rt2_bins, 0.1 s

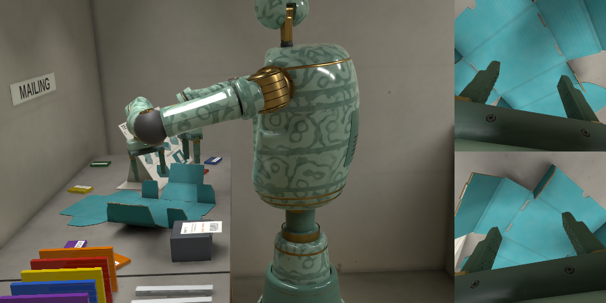R 405 -67 168, -2 7 -100, -73 68 6, 83. L 472 127 168, -4 -6 -100, 74 66 -7, 79. Base. Camera -268 1458 634, 32 -91 -26, -95 -32 -5

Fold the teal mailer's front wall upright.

0 121 129 125 125 125 152 49 128 121 125 130 127 103 63 128 128 128
